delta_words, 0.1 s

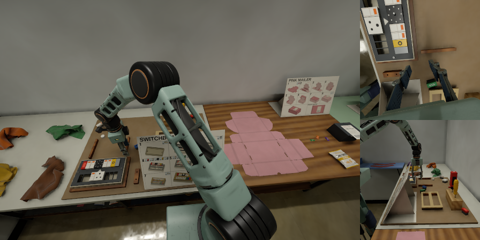R -306 666 411, 0 100 1, -27 -1 96, 58. Base. Camera 780, 0 73 69, 100 0 0

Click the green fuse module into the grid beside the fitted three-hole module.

R right 56 up 2 away 27 tipaway 0 B500500500
